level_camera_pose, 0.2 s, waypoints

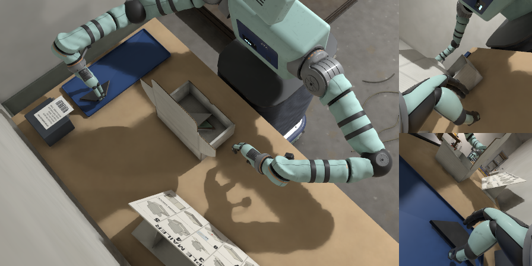R -369 1367 769, 2 100 -2, 63 -3 -78, 56, tips 13 5 105, 17 74 106, 4 74 106. L 157 1346 509, -19 97 17, 71 25 -66, 40, tips 12 -13 105, 17 -66 105, 3 -65 105. Base. Camera 2194, 1 92 40, 100 -1 0
R408842442502600498563497422056t500500500i500500500m500500500 L539837377481597517571525434040t500500500i500500500m500500500 B500500500

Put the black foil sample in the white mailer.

R408845442502600498563497422057 Lm500499500
